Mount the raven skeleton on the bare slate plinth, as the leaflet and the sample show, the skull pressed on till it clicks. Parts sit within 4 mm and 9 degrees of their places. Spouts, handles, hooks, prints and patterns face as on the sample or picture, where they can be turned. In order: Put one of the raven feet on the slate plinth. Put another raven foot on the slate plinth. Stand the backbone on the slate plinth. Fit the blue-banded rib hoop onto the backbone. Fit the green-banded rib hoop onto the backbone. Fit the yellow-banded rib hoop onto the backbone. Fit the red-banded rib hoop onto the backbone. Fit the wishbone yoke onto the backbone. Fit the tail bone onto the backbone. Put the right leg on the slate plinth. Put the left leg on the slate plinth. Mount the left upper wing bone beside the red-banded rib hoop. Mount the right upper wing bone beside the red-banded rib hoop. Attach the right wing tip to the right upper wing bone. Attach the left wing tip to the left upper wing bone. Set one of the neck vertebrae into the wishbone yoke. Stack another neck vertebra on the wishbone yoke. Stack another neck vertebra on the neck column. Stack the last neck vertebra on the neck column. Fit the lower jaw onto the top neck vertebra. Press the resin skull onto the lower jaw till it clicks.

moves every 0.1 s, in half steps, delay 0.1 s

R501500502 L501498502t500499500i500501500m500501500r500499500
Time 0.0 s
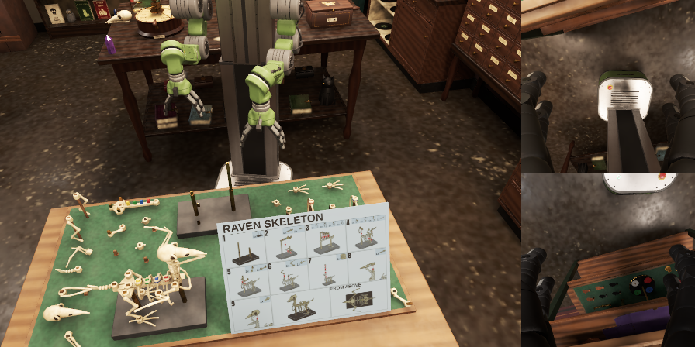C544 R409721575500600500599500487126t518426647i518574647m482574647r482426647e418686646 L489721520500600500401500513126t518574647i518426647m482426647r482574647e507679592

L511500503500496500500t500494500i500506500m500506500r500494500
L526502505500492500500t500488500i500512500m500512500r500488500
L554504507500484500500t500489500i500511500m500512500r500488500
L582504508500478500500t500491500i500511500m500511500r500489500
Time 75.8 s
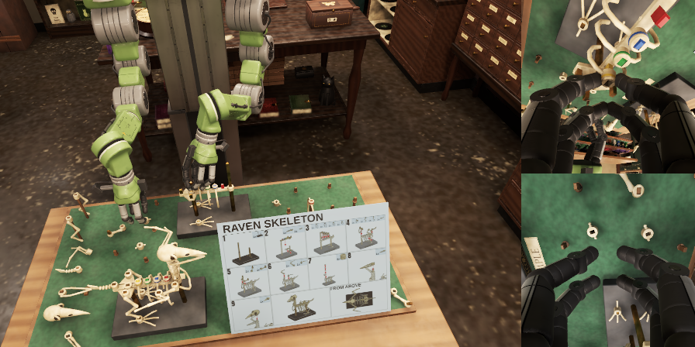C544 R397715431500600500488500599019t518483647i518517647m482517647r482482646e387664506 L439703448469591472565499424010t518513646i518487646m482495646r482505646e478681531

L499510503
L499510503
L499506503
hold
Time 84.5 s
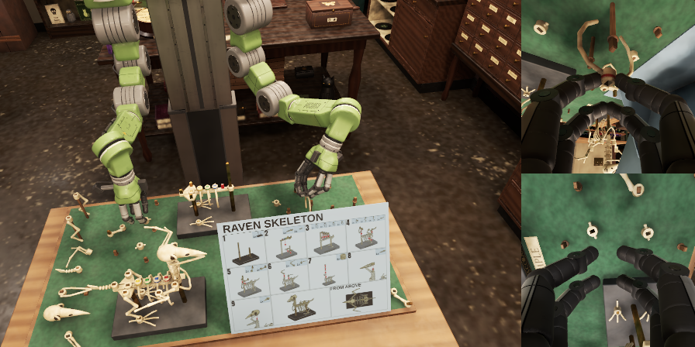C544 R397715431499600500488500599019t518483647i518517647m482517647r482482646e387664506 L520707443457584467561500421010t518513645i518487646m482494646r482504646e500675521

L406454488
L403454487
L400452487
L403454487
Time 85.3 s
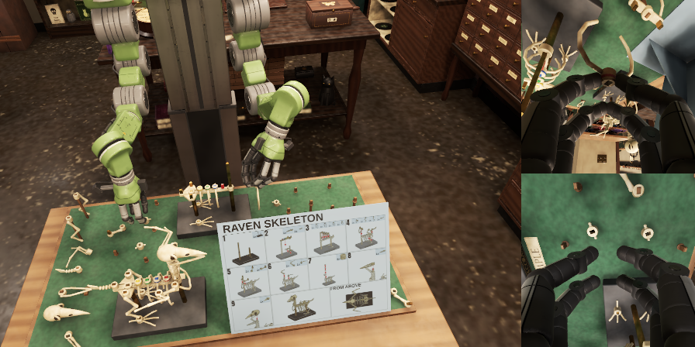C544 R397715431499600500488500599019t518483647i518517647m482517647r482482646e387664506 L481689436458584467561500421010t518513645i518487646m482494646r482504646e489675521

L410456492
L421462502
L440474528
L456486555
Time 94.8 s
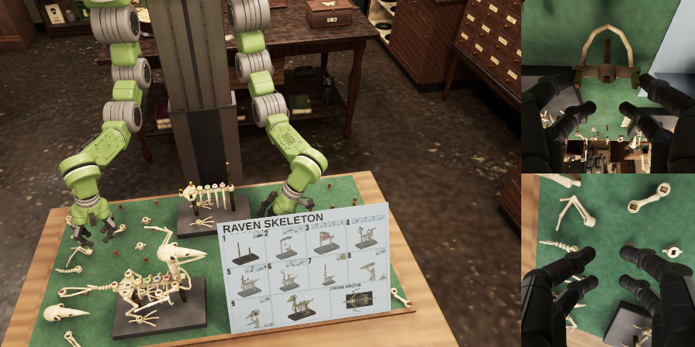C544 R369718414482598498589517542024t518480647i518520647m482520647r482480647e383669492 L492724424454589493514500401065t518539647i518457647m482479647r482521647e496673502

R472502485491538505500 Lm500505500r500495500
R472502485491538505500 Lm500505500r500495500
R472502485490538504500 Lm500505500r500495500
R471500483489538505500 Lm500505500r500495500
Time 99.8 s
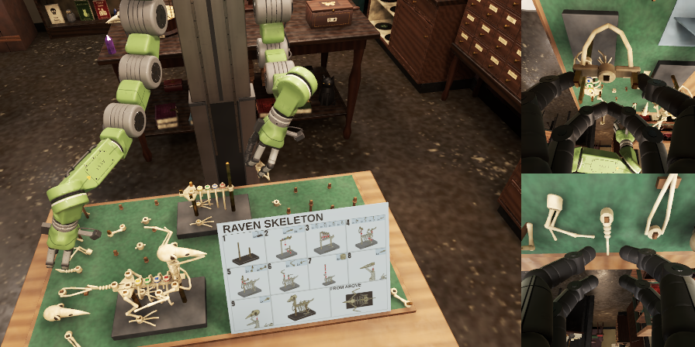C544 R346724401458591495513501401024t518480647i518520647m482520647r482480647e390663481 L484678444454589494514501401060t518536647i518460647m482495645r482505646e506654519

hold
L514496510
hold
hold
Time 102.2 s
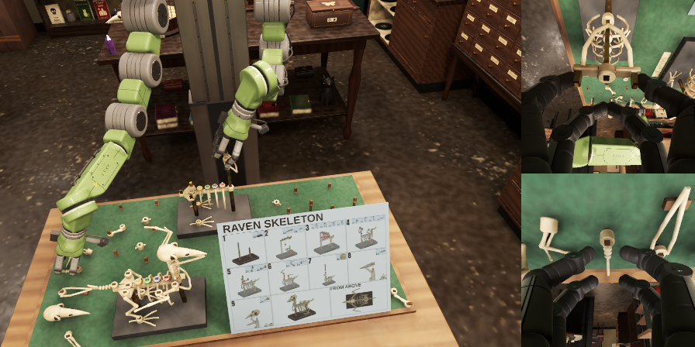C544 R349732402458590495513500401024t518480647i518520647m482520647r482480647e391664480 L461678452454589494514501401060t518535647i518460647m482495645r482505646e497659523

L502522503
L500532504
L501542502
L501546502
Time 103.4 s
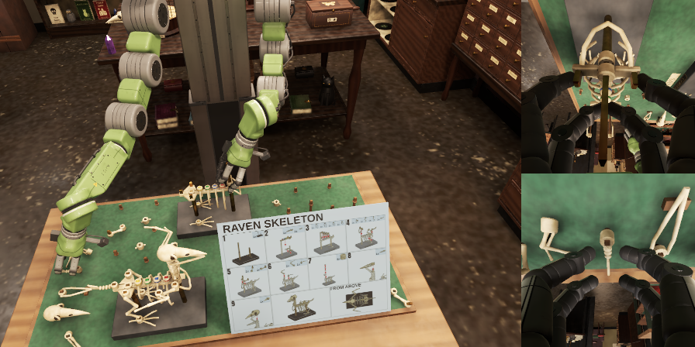C544 R349732402458590495513500401024t518480647i518520647m482520647r482480647e391663480 L461702452454589494514501401059t518535647i518460647m482495645r482505646e498672528

hold
hold
R502508503 L501500502500500500500t500484496i500526495m500521489r500479488
R500518504 Lt500494499i500509499m500508497r500492497
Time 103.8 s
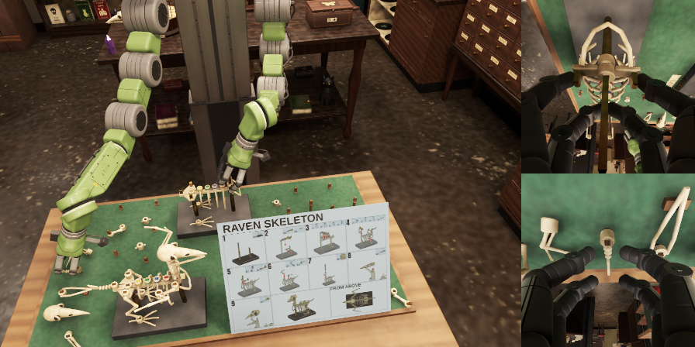C544 R349732402458590495513500401024t518480647i518520647m482520647r482480647e391663480 L461703452454589494514501401060t518535647i518460647m482495645r482505646e498673529

R500522504 Lt500501500i500499500m500499500r500501500
R501520502 Lt500501500i500499500r500501500
R502512503 Lt500502500i500499500m500499499r500501499
Lt500502500i500499500m500498499r500502499
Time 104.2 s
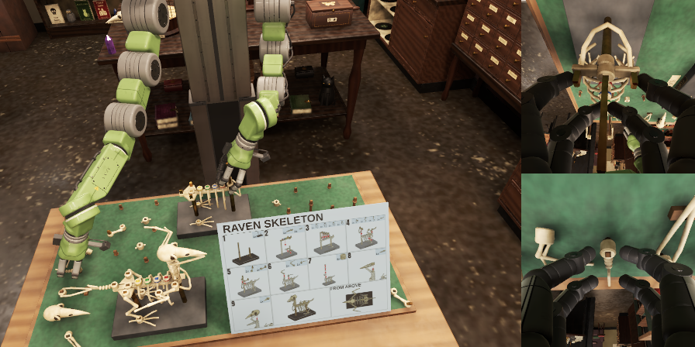C544 R349737402458590495513501401024t518480647i518520647m482520647r482480647e390663479 L461703452454589494514501401064t518537647i518457646m482493646r482507646e498673529

Lt500505500i500495500m500493500r500507500
Rt500504500i500497500m500497500r500503500 Lt500510500i500489500m500482501r500518501
Rt500506500i500495500m500495500r500505500 Lt500514500i500486500m500472501r500528501
Rt500506500i500495500m500495500 Lt500509500i500491500m500471501r500529501
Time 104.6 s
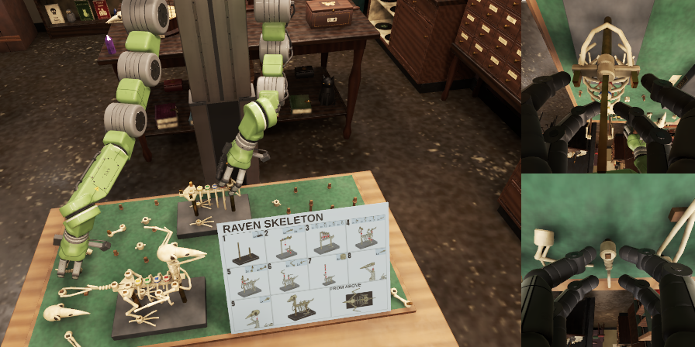C544 R349737402458590495513500401021t518482647i518519647m482519647r482481647e390663479 L461703452454589494514501401079t518545647i518450647m482482646r482518647e498673529

Rt500506500i500495500m500495500r500505500 Lt500503500i500498500m500479500r500522500
Rt500506500i500495500m500495500r500505500 Lt500498500i500502500
Rt500501499i500499500m500495500r500505500 Lt500496500i500504500
Rm500495500r500505500 Lt500495500i500504500
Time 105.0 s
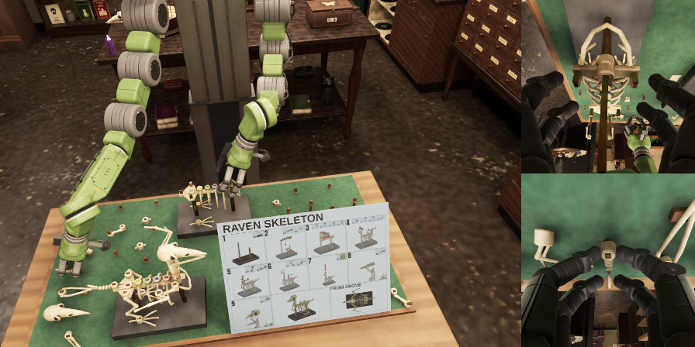C544 R349737402458590495513500401013t518487648i518515648m482513647r482487647e390663479 L461703452454589494514501401089t518550647i518445647m482457647r482543647e498673529

Rm500495500r500505500 Lt500495500i500505500m500499500
Rm500495500r500505500 Lt500497500i500505500
Rm500495500r500505500 Li500505500
Rt500508497i500487495m500490495r500509495 Li500505500
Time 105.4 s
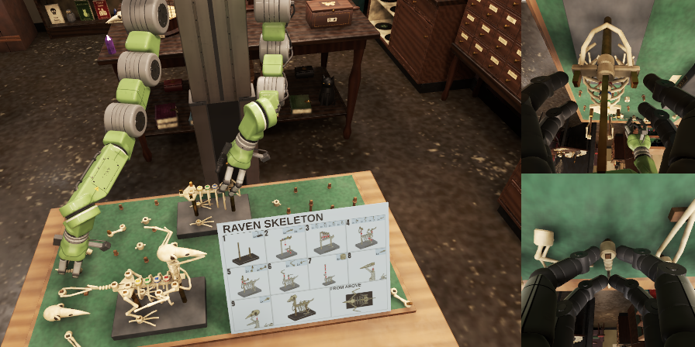C544 R349737402458590495513500401014t518485647i518516647m482507647r482493647e390663479 L461703452454589494514501401078t518545647i518450647m482456647r482544647e498673529

Rt500516493i500477489m500480488r500519488 Li500504500
Rt500521490i500470484m500473483r500526483 Li500503500
R502490503m500475484
R502484503
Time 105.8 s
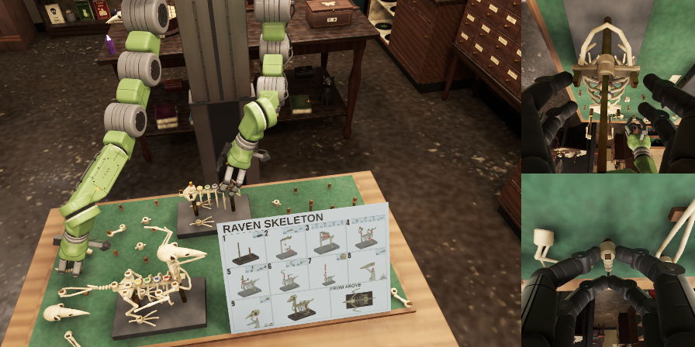C544 R349737402458590495513500401010t518487646i518513646m482505645r482495645e390663479 L461703452454589494514501401074t518545647i518455647m482456647r482544647e498673529

R502474503t500520490
R502470503
R506464506
R512464509
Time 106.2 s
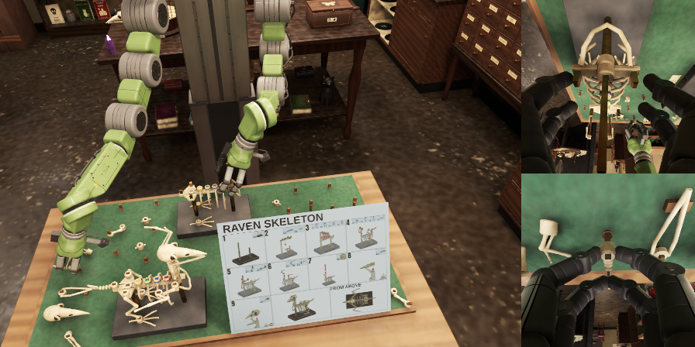C544 R349732402458590495513500401010t518487646i518513646m482505645r482495645e391664480 L461703452454589494514501401073t518545647i518455647m482456647r482544647e498673529

R534464524
R556462538499500503500
R577460549
R588458554 L502496503
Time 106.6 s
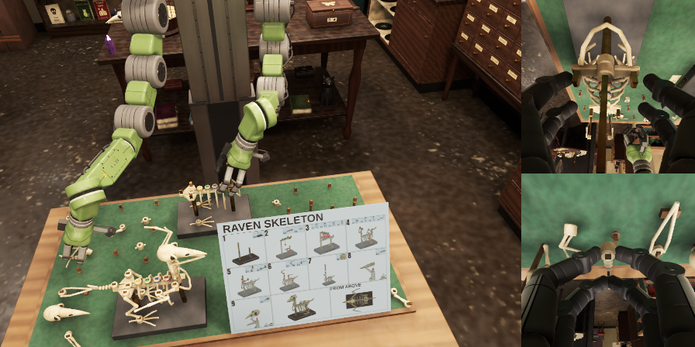C544 R357725407457590494513500401010t518487646i518513646m482505645r482495645e394669486 L461703452454589494514501401073t518545647i518455647m482456647r482544647e498673529

R591456556 L502486503
R591458556 L502476503
R590458557501502502500 L507470503
R590458557 L514472503t500497500i500503500m500503500r500498500
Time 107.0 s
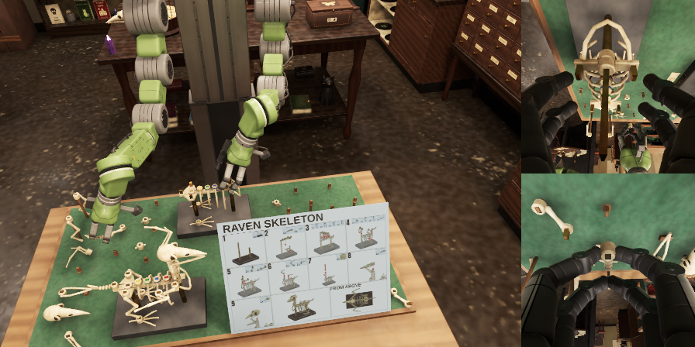C544 R375716418457590493513499401010t518487646i518513646m482505645r482495645e402675497 L461700452454589494514501401073t518545647i518455647m482456647r482544647e498672528

R591456556502500503500 L532484506t500492500i500508500m500508500r500492500
R591456556 L550502509t500488500i500512500m500512500r500488500
R591458556 L566512511t500488500i500512500m500512500r500488500
R591458556 L567514510t500488500i500512500m500512500r500488500
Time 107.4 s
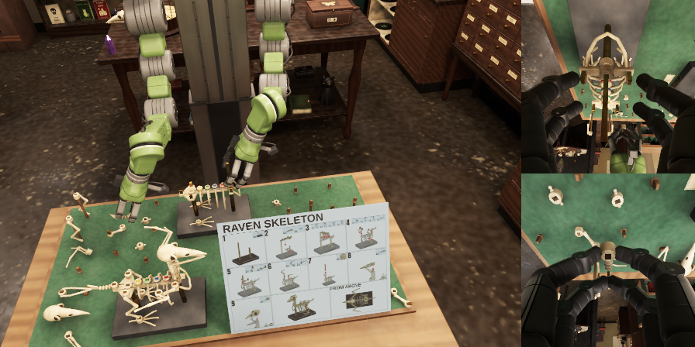C544 R393707429455589493514499401010t518487646i518513646m482505645r482495645e409676505 L468698453454589494514501401055t518535647i518464647m482465647r482536647e500670529

R591458556 L553510510t500488500i500512500m500512500r500488500
R590458555501502502500 L535506507t500495500i500505500m500504500r500495500
R588460554 L517502504t500494499i500509498m500510498r500490498
R579462552 Lt500498500i500502500m500503500r500497500
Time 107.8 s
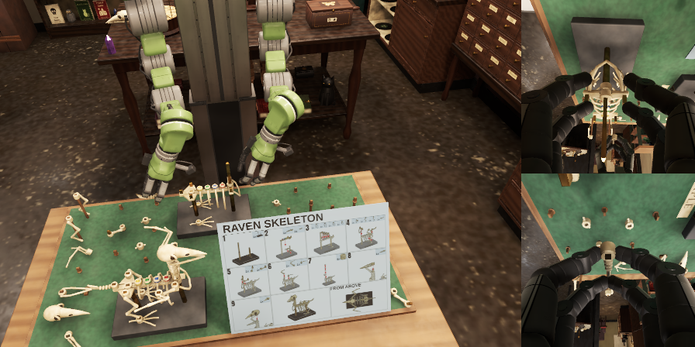C544 R411699440454589493513499401010t518487646i518513646m482505645r482495645e414670512 L478700455454588494514501401032t518524647i518475647m482475647r482525647e503670531

R565470544503500501500 Lt500497499i500504499m500504499r500495499
R548484532 Lt500489497i500514496m500514496r500486496
R526504519 Lt500499500i500501500m500501500r500498500
R510518508e502504503 Lt500493498i500509497m500510497r500490497
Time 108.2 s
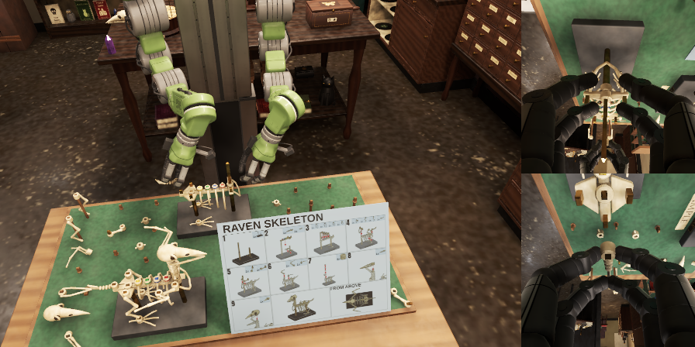C544 R423694448454588494513500401010t518487646i518513646m482505645r482495645e417658518 L479700455454589494514501401015t518516645i518485644m482486644r482514644e503670531

R502518503e500506500 Lt500505501i500495502m500494502r500506502
R498506501500500500500 L499500503t500504501i500496502
Lt500505502
R499498503
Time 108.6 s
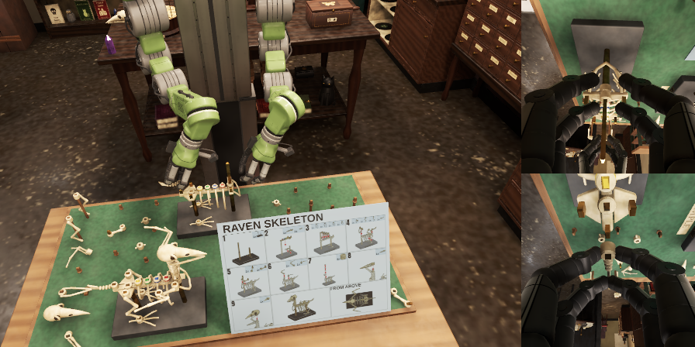C544 R424697448454588494513500401010t518487646i518513646m482505645r482495645e418659518 L479700455454589494514501401021t518519646i518482646m482482646r482518646e503670531

hold
hold
R498502501
R497506502499500498500
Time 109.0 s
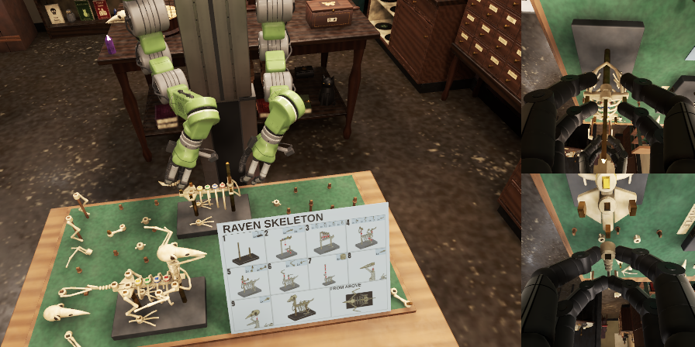C544 R424697448454588494513500401010t518487646i518513646m482505645r482495645e418659518 L479700455454589494514501401023t518520647i518480646m482481646r482519646e503670531

R497510502
R498510504499498498500i500472486e497506502
R498510501501498497500e497504502
R497510502e497504502
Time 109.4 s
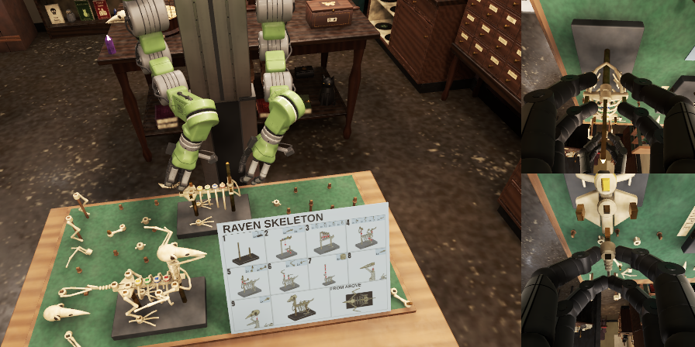C544 R424699448455589493514500401010t518487646i518513646m482505645r482495645e417661519 L479700455454589494514501401023t518520647i518480646m482481646r482519646e503670531

R498512504499500498500e498506501
R499510503e499504503
R501512502e500504500
R499510503
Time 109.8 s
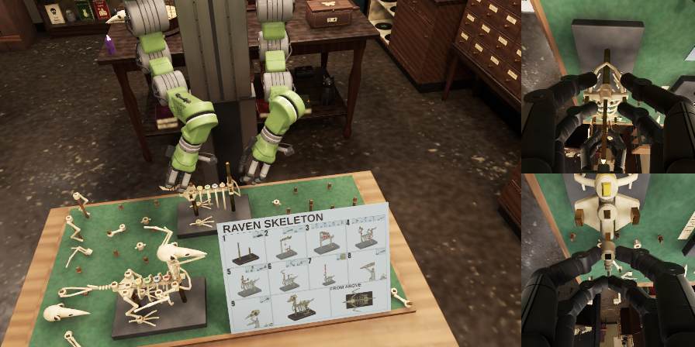C544 R423701448456589493514499401010t518487646i518513646m482505645r482495645e417661519 L479700455454589494514501401023t518520647i518480646m482481646r482519646e503670531

R499512503
R499512503
R499512503
R499514503
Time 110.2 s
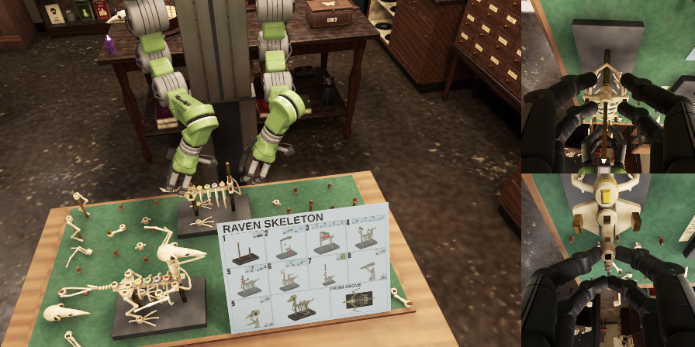C544 R423703448456589493514499401010t518488646i518513646m482505645r482495645e416663520 L479700455454589494514501401023t518520647i518480646m482481646r482519646e503670531

R499516503
R499516503
R499514503
R499510503
